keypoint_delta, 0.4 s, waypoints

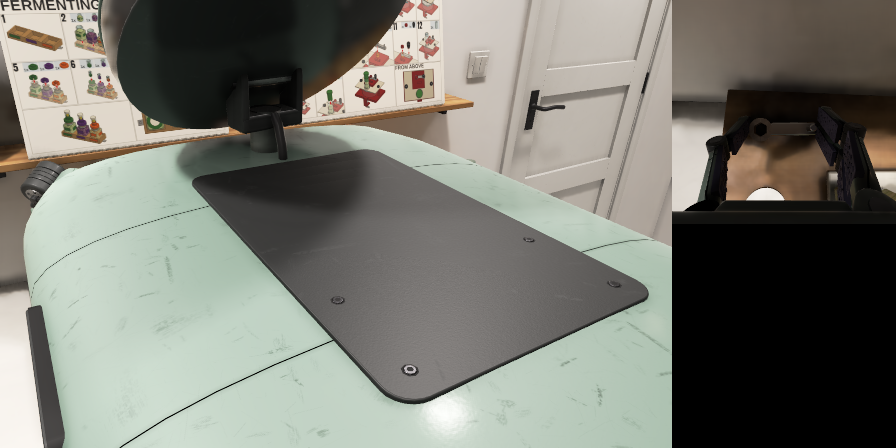R -611 612 1089, -23 84 48, 84 -7 53, 82. Base. Camera 632, 1 44 90, 100 -3 0

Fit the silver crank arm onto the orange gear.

R502487496507499505491501495 B500500500
